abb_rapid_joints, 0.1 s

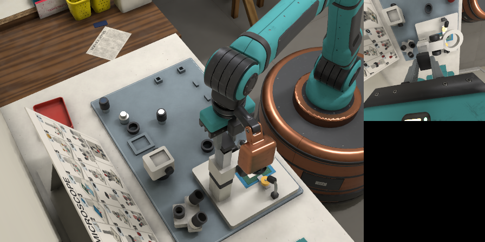R joints -20 16 69 0 94 -69, 772 263 277, 0 -1 -100, -100 2 0, 29. Camera 1164 743 1183, -30 -51 -80, -85 53 -2
MoveAbsJ [-20.4,16.4,69.2,-0.2,94.4,-68.7], vmax, fine, tool0;
g_MoveTo 29.2;

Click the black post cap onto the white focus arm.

MoveAbsJ [-20.4,16.2,70.6,-0.2,93.0,-68.6], vmax, fine, tool0;
g_MoveTo 0.0;
